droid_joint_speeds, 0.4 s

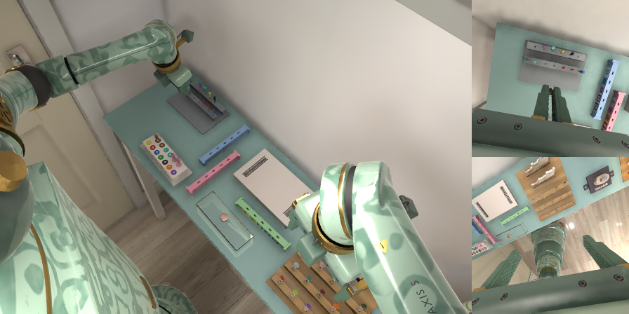R joints 113 31 -103 111 -105 98 -133, 398 -107 367, 0 0 -100, 0 -100 0, 110. L joints 9 49 -5 91 76 -98 47, 423 488 114, 21 5 -98, 23 -97 0, 7. Torso joints 440. Base. Camera 211 -182 932, 25 43 -87, 88 -48 1

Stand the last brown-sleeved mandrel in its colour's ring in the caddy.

[0.00, 0.00, 0.00, 0.00, 0.00, 0.00, 0.00, 0.00, -0.74, 0.08, 0.23, 0.82, -0.07, 0.01, 0.45, 0.96, -0.001, 0.000, 0.000, 0.000]
